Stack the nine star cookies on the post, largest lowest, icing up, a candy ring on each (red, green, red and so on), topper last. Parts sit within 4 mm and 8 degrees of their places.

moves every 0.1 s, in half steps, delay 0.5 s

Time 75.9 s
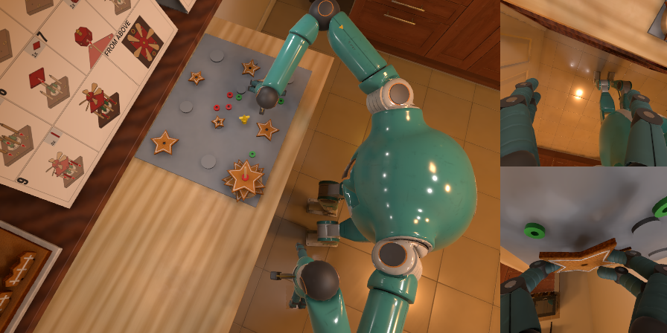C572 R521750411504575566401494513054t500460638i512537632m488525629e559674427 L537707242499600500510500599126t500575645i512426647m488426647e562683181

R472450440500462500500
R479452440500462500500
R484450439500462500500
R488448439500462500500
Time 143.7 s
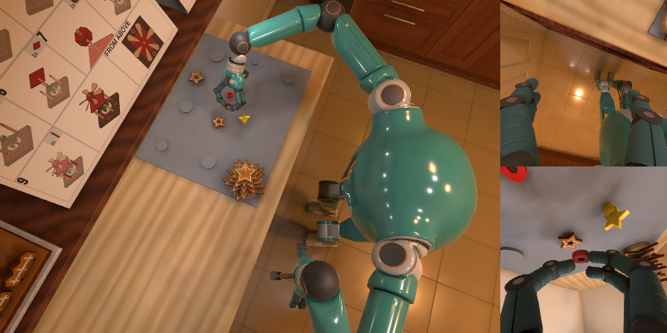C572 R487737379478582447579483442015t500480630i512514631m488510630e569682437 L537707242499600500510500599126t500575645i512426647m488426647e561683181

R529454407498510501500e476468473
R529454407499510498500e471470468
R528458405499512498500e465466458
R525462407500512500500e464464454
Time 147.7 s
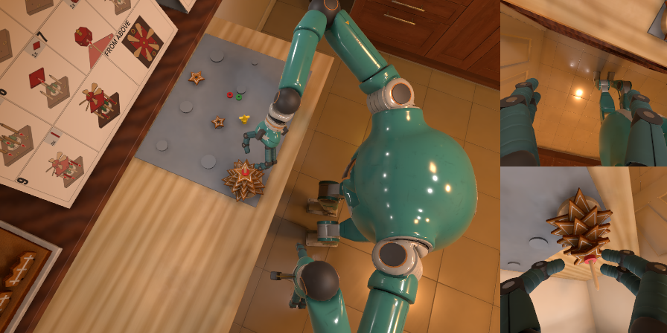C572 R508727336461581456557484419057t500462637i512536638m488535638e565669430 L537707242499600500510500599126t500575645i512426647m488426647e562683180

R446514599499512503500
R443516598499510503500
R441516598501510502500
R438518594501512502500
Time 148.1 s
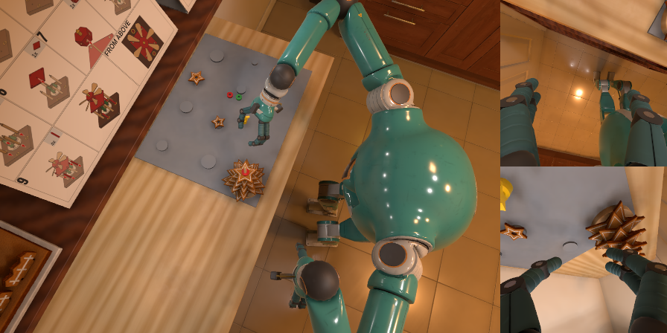C572 R501729359456580459551484415063t500460640i512539640m488540641e577672438 L537707242499600500510500599126t500575645i512426647m488426647e562683180

R437520593499512503500e486510497
R438524590500510504500
R438524590500510504500
R438528590501512502500
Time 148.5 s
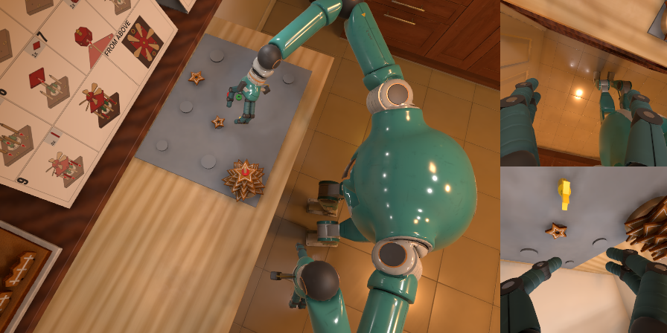C572 R489733380452579462544484412063t500460639i512540640m488540641e580675441 L537707242499600500510500599126t500575645i512426647m488426647e562683180

R435530589501512502500
R436536587499512503500
R439540584500512504500e451540478
R449542574500512504500e458536477
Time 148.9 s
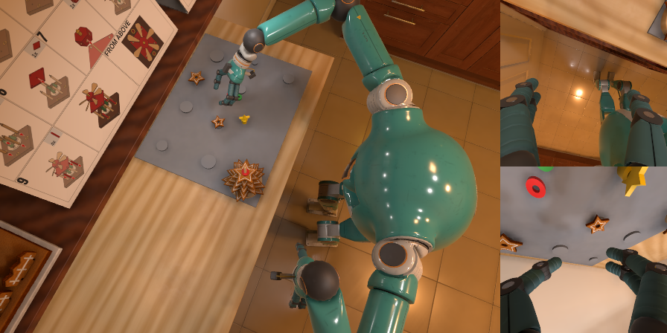C572 R475737400448578466537485408063t500460639i512540640m488540641e576679440 L537707242499600500510500599126t500575645i512426647m488426647e562683180

R460542557501510502500
R474536542501508502500
R484530527
R492520517
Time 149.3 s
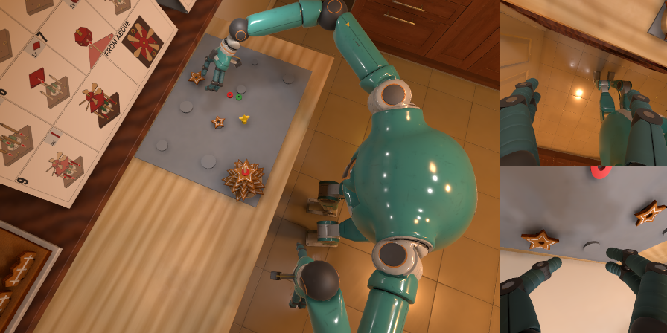C572 R462745419445578470530485406063t500460639i512540640m488540641e567687436 L537707242499600500510500599126t500575645i512426647m488426647e562683180

hold
hold
hold
R493518497t500502498i500495494m500496494
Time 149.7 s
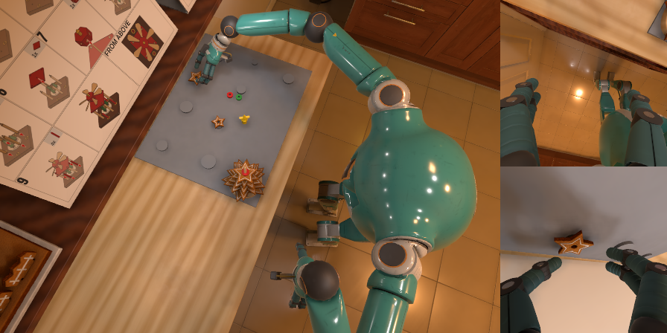C572 R454753431442577473524485404063t500460639i512540640m488540641e560694432 L537707242499600500510500599126t500575645i512426647m488426647e561683181

R490538495t500510492i500488491m500488490
R490538495t500512490i500488491m500488491
R494520499i500490495m500489495
R497508499i500492498m500491498
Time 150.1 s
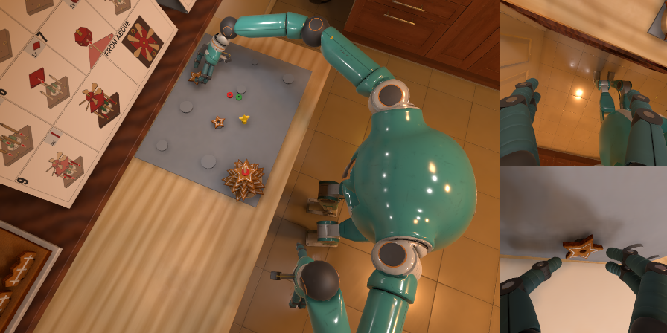C572 R453755432441577474524486404063t500460639i512539640m488540641e559695431 L537707242499600500510500599126t500575645i512426647m488426647e561683181

R500502500t500502499i500489499m500489499
Rt500502501i500495500m500495500
R500500500t500492505i500501500m500495500
Rt500506499i500499499m500501500
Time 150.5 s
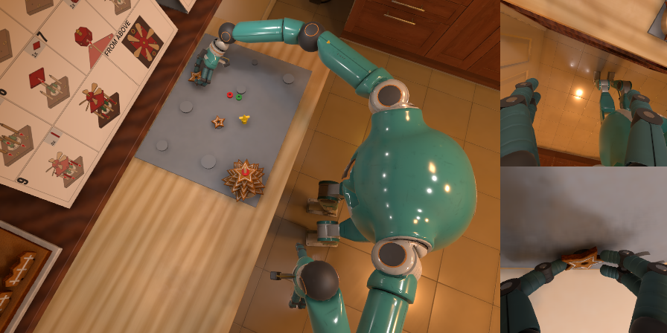C572 R452761431441577474524485404039t500471630i512527631m488528631e557699429 L537707242499600500510500599126t500575645i512426647m488426647e561683181

Rt500509497i500497499m500499499
Rt500512495i500496498m500499498
Rt500505498i500496498m500500499
Rt500502499
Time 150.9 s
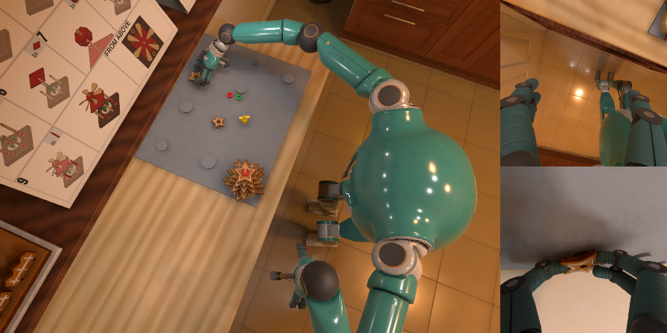C572 R452761431441577474524486404034t500470631i512523631m488519631e557700429 L537707242499600500510500599126t500575645i512426647m488426647e561683181

R501498497
R503494493
R507488484
R514480470
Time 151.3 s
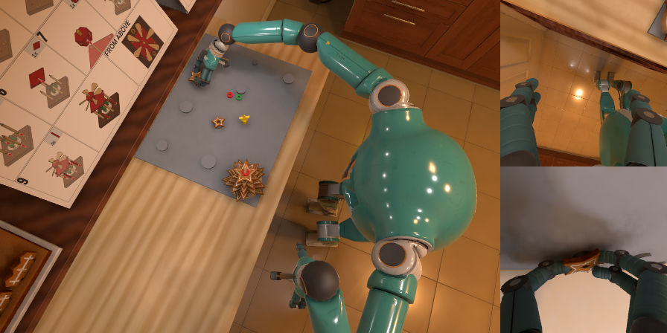C572 R452761431441577474524486404029t500475630i512525631m488518629e557700429 L537707242499600500510500599126t500575645i512426647m488426647e561683181

R520474452500502500500e527458521
R528466438e531444521
R532460426500504500500
R538458418500504500500
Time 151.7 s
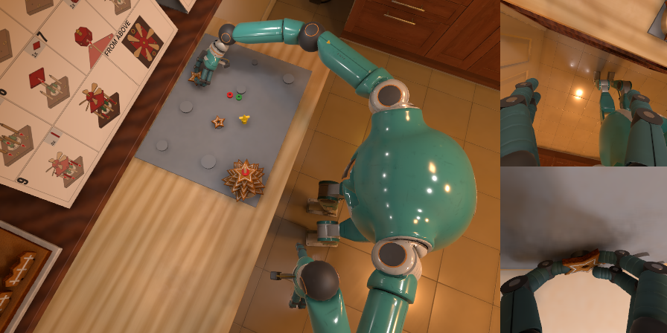C572 R452760429441577474524486404031t500474630i512524631m488519629e558698430 L537707242499600500510500599126t500575645i512426647m488426647e561683181

R540454412498504501500
R541454411497504499500
R541454411499504498500e518450498
R541454411499504498500e510454494
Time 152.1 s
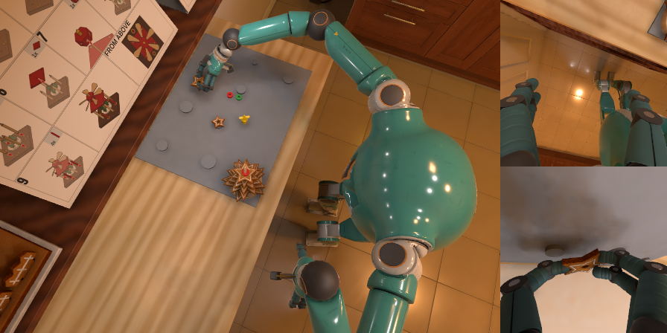C572 R459752415441577476521486403030t500474630i512524631m488519629e564687434 L537707242499600500510500599126t500575645i512426647m488426647e561683181

R541454411499504498500
R541454411499506498500
R540452412500506500500
R540452409500504500500
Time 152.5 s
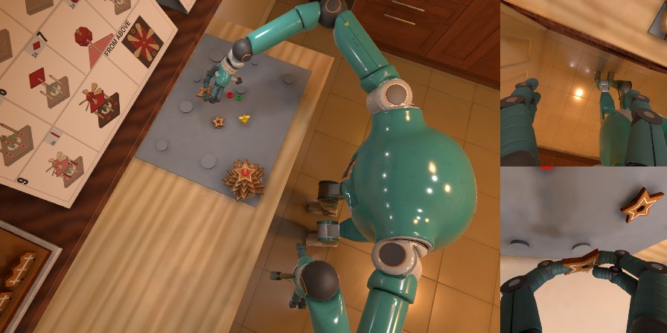C572 R467743398440576477519486403030t500474630i512524631m488519629e569676435 L537707242499600500510500599126t500575645i512426647m488426647e561683181

R541452411499504498500
R541452411499504498500e481468474
R541452411500504500500e478464469
R541454414500504500500e475464464
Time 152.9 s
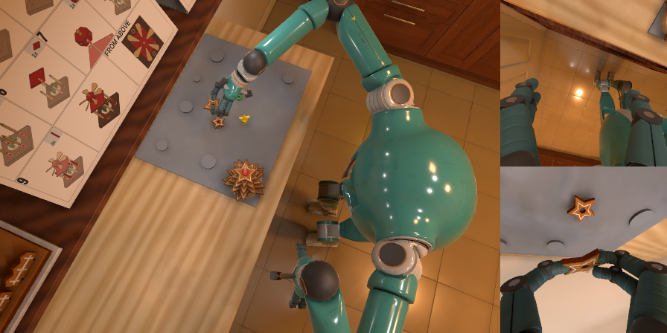C572 R475733379439576480515486402030t500474630i512524631m488519629e570670434 L537707242499600500510500599126t500575645i512426647m488426647e561683181

R541454414500504500500
R541456411499504498500
R543460410499504498500
R543464410500504500500
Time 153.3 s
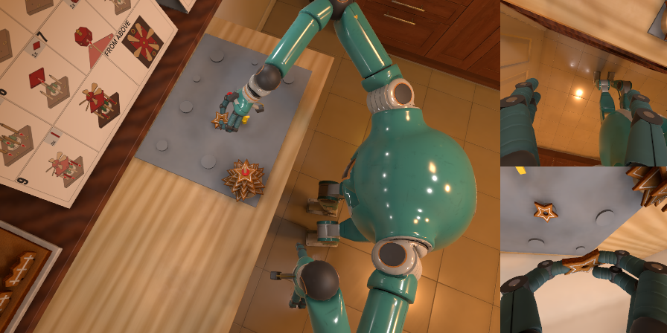C572 R484723360438577482512486402030t500474630i512524631m488519629e566663428 L537707242499600500510500599126t500575645i512426647m488426647e561683181

R541472414500504500500e471460433
R534488425500504500500
R526502439500504500500
R518514456
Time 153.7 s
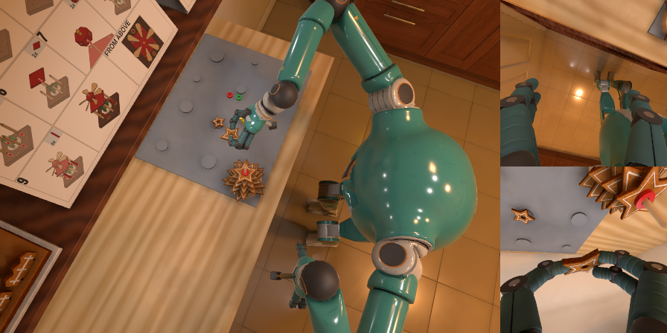C572 R493713341438577484509486401030t500474630i512524631m488519629e559656418 L537707242499600500510500599126t500575645i512426647m488426647e561683181

R508516471
R503512486497500499500
R502504496
R501500502500500500500
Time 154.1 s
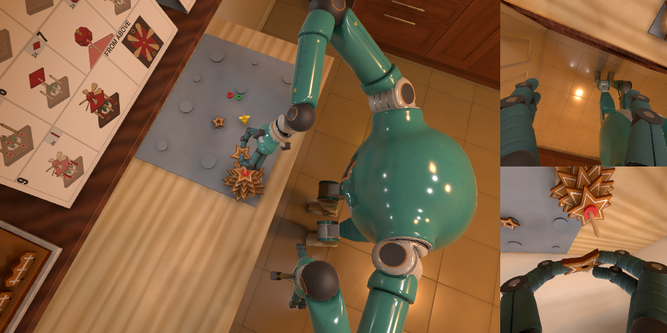C572 R501710325437577486506486401030t500474630i512524631m488519629e553649405 L537707242499600500510500599126t500575645i512426647m488426647e561683181

hold
R500502500497500499500
R498510501492496498500
R499518503489492497500
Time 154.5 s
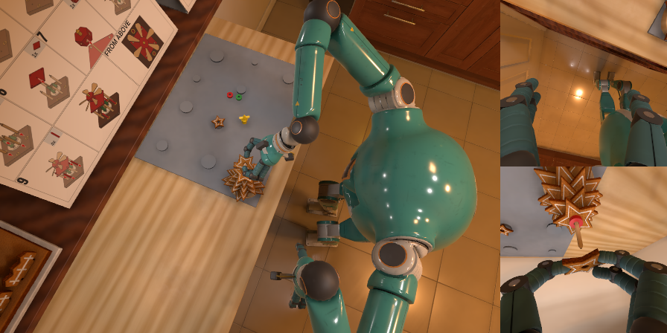C572 R502712321437577485505485401030t500474630i512524631m488519629e551650401 L537707242499600500510500599126t500575645i512426647m488426647e562683181

R499522503492492498500
R501522502494496499500
R500520500
R500522500
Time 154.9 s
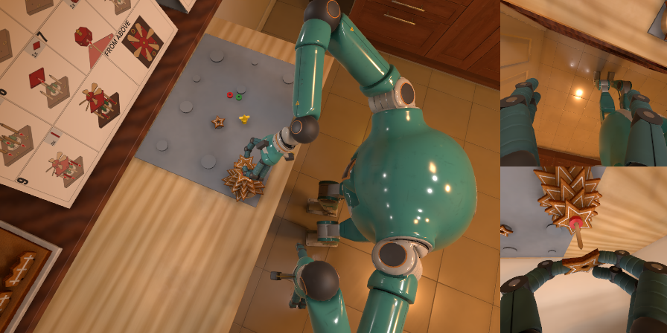C572 R502713321438577483506483402030t500474630i512524631m488519629e551651403 L537707242499600500510500599126t500575645i512426647m488426647e562683180

R500526500
R500534500e490510492
R500540500
R500542500
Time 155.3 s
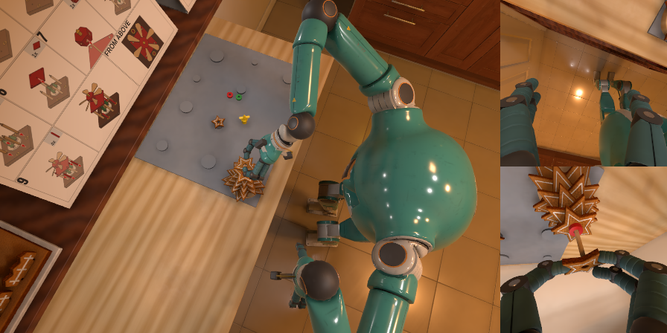C572 R502718321439576477509478403030t500474630i512524631m488519629e550655406 L537707242499600500510500599126t500575645i512426647m488426647e562683180

R500536500
R500524500
R500512500
hold
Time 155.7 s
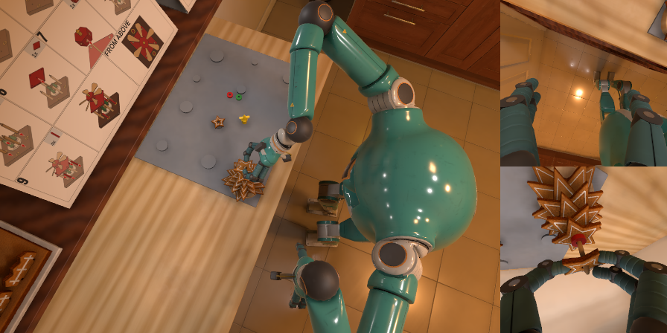C572 R502724321439576477509479403030t500474630i512524631m488519629e548657405 L537707242499600500510500599126t500575645i512426647m488426647e562683181

hold
R500500500
R500502500t500501500i500498499
R500500500t500499500i500501500
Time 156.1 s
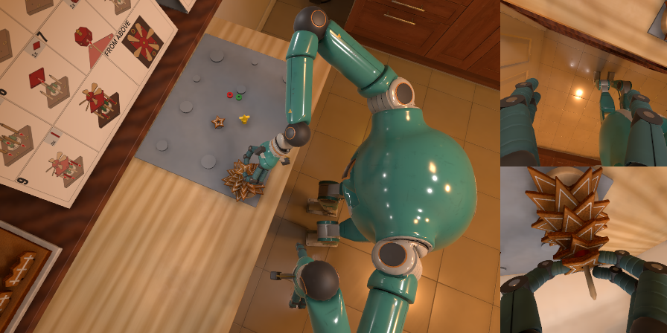C572 R502730321439576477509479403030t500474630i512524631m488519629e546661405 L537707242499600500510500599126t500575645i512426647m488426647e562683181

R500494500t500498500i500502500m500502500
R500484500t500497500i500503500m500504500
R503476501t500496500i500504500m500505500
R511468503t500494500i500506500m500510501
R519462505500498500500t500496500i500504500
R519452505500494500500m500507501
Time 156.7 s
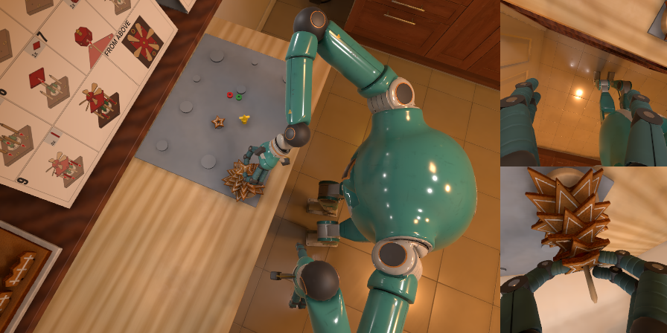C572 R502730321439576477509479403032t500473630i512525631m488519629e546661405 L537707242499600500510500599126t500575645i512426647m488426647e562683181

R515446509502490499500e534468521
R506454525502486499500t500501499
R496472547503486498500
R489494577503486498500t500501500
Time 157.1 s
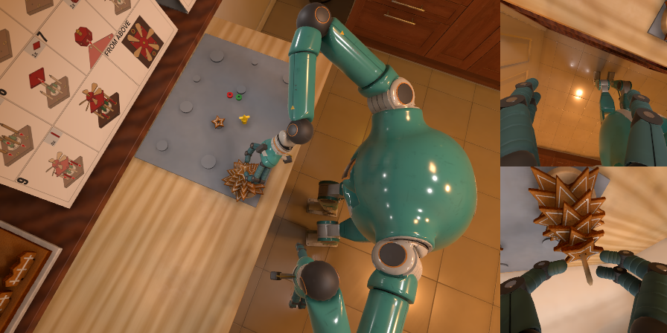C572 R504723322439576477510479403044t500468630i512531631m488528630e549657406 L537707242499600500510500599126t500575645i512426647m488426647e562683181

R484510599502486499500
R485524608502486499500
R486530607503486498500e572536571
R487534604503486498500e571530557
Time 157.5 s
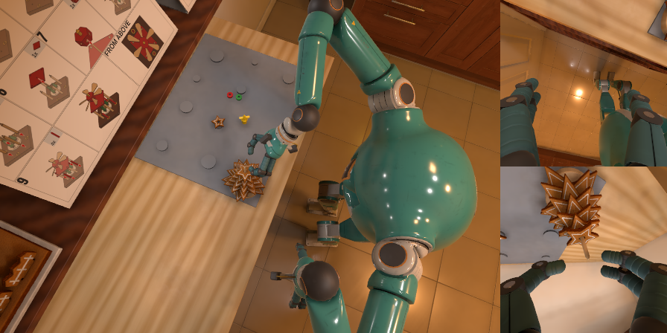C572 R506714327442577473518480404046t500468629i512531631m488531631e557654414 L537707242499600500510500599126t500575645i512426647m488426647e562683180

R487538600502484499500
R487544600503484498500
R487548600503486498500
R488552599503486498500
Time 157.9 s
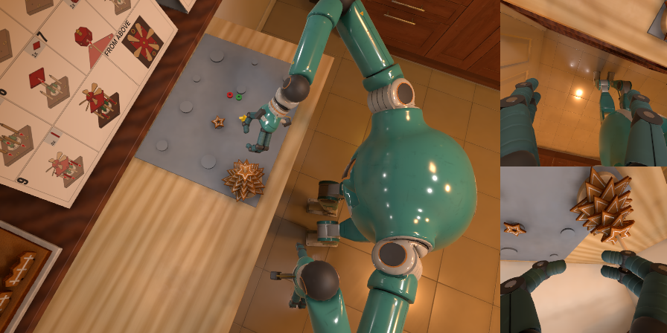C572 R503718349446578468528481406046t500468630i512531631m488531631e572662431 L537707243499600500510500599126t500575645i512426647m488426647e562683180

R487554597504486500500
R485556594504484500500
R485560589502484499500
R484566585502486499500
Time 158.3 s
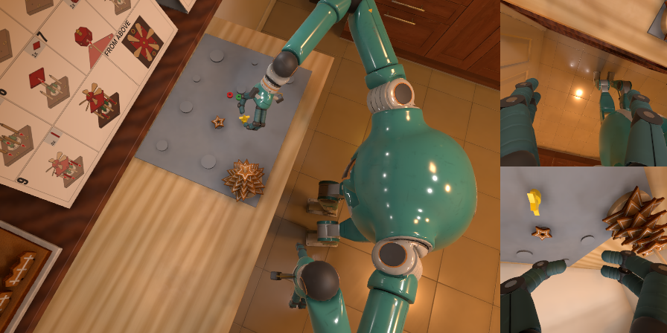C572 R500729373452579463539481410046t500468630i512531631m488531631e584669440 L537707242499600500510500599126t500575645i512426647m488426647e562683180

R485568578504486500500
R488566564504484500500e477518498
R489558551503486498500e471516495
R490546534502490499500
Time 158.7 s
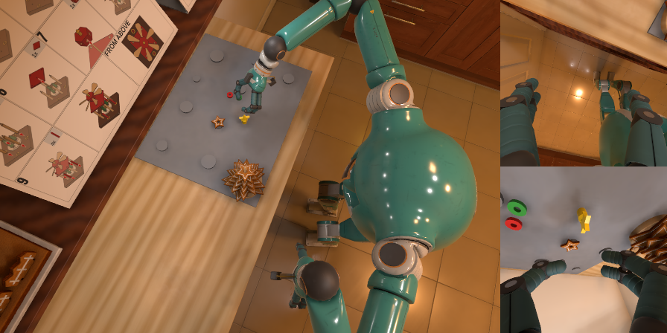C572 R497740391456580459547482414046t500468630i512531631m488531631e589674443 L537707242499600500510500599126t500575645i512426647m488426647e562683180

R495536522
R497520511503498501500
hold
hold
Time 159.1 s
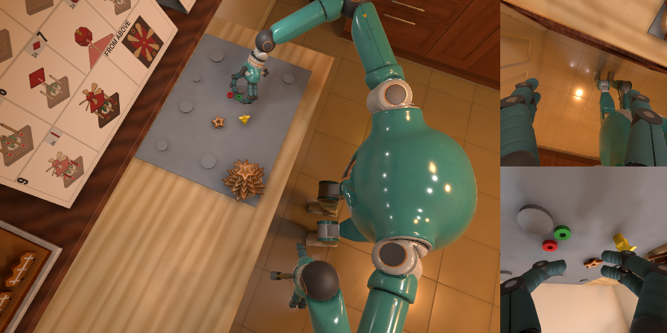C572 R495753405462581456556483419046t500468630i512531631m488531631e585678443 L537707242499600500510500599126t500575645i512426647m488426647e562683181

hold
R500510500t500510500i500491500m500492500
R500520500t500514500i500488500m500488500
R500520500i500487500m500488500
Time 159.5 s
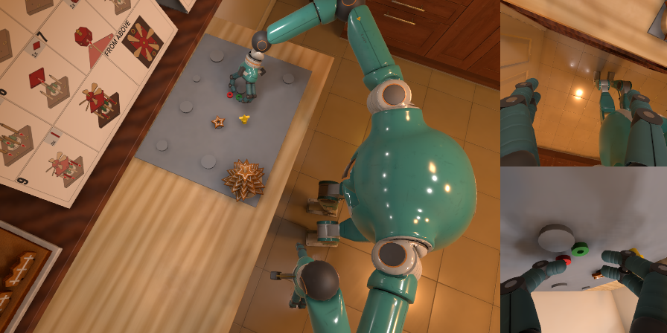C572 R494758408463582456558484420046t500468630i512531631m488531631e583680443 L537707242499600500510500599126t500575645i512426647m488426647e561683181

R498512501t500508500i500489500m500489500
Rt500505500i500494500m500495500
R500502500t500498500i500499500m500499500
Rt500495498i500498498m500500499
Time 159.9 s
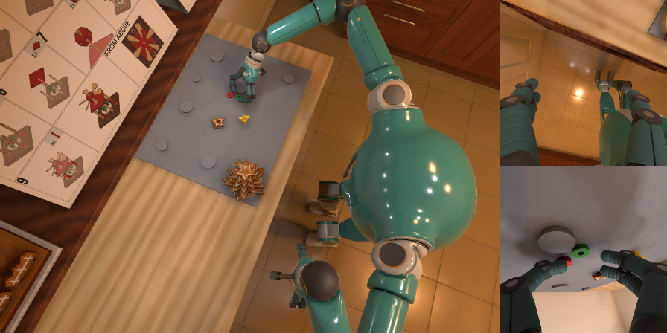C572 R494760408463582456558484420033t500475630i512525631m488525631e583681443 L537707242499600500510500599126t500575645i512426647m488426647e561683181

Rt500496498i500496498m500499499
Rt500502498i500493498m500494498
hold
hold
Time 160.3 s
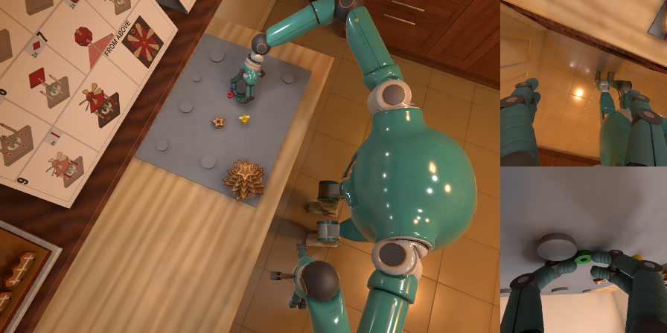C572 R494762408463582456558484420018t500482630i512518631m488516631e582681443 L537707242499600500510500599126t500575645i512426647m488426647e561683181

Rt500504499i500495499
R500500500i500494499m500498500
R499492498
R501480494t500504498m500498500
